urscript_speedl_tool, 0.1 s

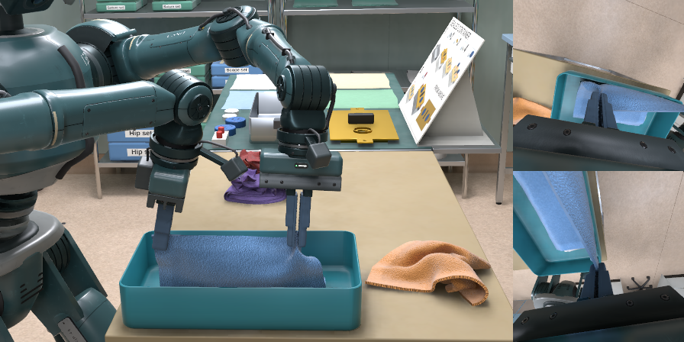R -143 429 1000, -21 97 9, -1 9 -100, 3. L 45 436 1012, -7 99 -12, -100 -7 3, 4. Base. Camera 576, -1 32 95, 100 3 0

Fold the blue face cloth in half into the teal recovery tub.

speedl(in_tool([0.005, -0.028, 0.023, -0.09, 0.06, 0.01]), a=5) # right
rq_move(255) # right
speedl(in_tool([-0.017, -0.001, 0.010, 0.01, 0.12, -0.03]), a=5) # left
rq_move(254) # left
set_base([0.000, 0.000, 0.00])
